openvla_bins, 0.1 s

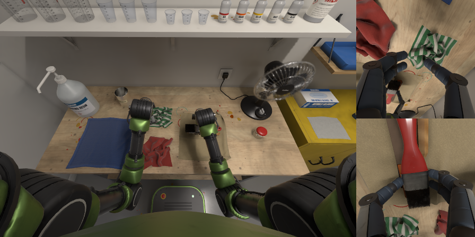R 121 55 826, 0 53 85, -5 84 -53, 45, tips 0 -31 145, 12 31 147, -12 31 146. L -147 -7 754, 5 40 91, -26 -88 40, 31, tips 0 24 145, 12 -23 146, -12 -23 146. Base. Head 0 58. Camera 1677, 0 -53 -85

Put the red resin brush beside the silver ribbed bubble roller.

128 128 129 128 128 128 61 128 128 128 128 128 128 128 128 128 128 128 128 128 128 128 63 128 128 128 128 128 128 128 128 128 128 128 128 128 128
